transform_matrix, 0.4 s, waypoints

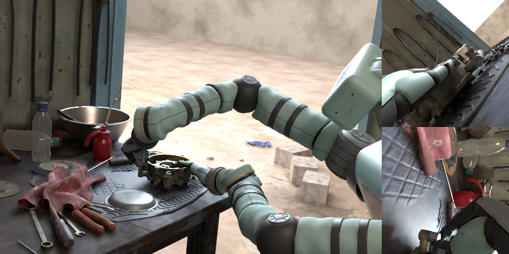R 639 -421 48, -44 -43 -79, 69 -72 1, 0, tips 15 32 103, 14 46 104, 5 38 53. L 531 -367 10, 33 -53 -78, -42 66 -62, 17, tips 58 -74 73, 26 -101 96, 5 -107 103. Camera 803 1079 545, -18 -95 -25, -98 16 9
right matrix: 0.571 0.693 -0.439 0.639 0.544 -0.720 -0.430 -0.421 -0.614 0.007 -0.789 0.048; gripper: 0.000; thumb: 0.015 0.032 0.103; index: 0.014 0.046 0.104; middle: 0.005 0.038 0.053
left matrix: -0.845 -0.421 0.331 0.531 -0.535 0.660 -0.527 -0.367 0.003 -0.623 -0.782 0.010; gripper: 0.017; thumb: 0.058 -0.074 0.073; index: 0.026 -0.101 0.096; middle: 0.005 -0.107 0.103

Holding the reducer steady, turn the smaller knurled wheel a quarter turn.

right matrix: 0.570 0.696 -0.437 0.643 0.546 -0.718 -0.432 -0.422 -0.614 0.008 -0.789 0.047; thumb: 0.014 0.055 0.092; index: 0.019 0.025 0.093
left matrix: -0.846 -0.429 0.317 0.531 -0.533 0.686 -0.494 -0.368 -0.005 -0.587 -0.809 -0.004; gripper: 0.002; index: 0.024 -0.067 0.104; middle: 0.004 -0.094 0.108
